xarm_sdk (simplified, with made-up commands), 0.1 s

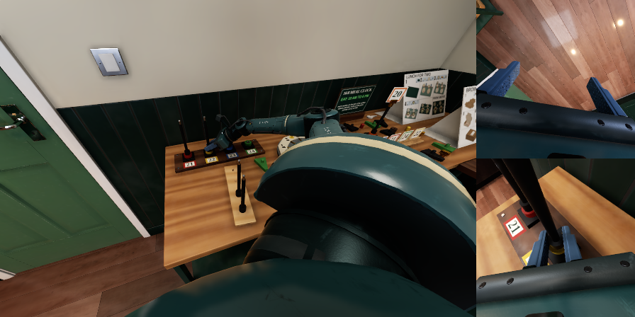R 565 -477 55, 72 37 -58, 46 -89 0, 22. L 291 439 221, 0 0 -100, -12 99 0, 110. Base. Head -53 40. Camera 80 -68 501, 46 -61 -64, -80 -60 0
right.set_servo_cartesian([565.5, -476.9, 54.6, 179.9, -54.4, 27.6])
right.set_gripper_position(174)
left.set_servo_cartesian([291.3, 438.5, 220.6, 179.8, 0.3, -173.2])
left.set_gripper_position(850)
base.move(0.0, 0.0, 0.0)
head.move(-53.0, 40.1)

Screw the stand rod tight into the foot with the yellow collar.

right.set_servo_cartesian([565.0, -477.7, 54.6, 179.9, -54.4, 23.6])
right.set_gripper_position(70)
